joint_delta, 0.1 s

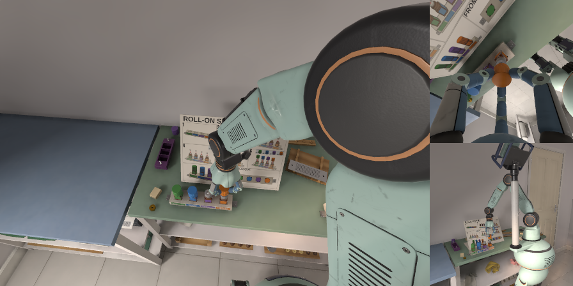R joints -33 23 124 -5 31 -158, 332 217 952, -1 -1 -100, -96 -27 1, 30, tips 0 -23 146, 21 12 146, -19 11 146. Torso joints 316. Base. Camera 44 218 1562, 62 7 -78, 11 -99 0

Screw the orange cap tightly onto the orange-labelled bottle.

R499513510485468515486t500506498i491494496m509495496 B500500500
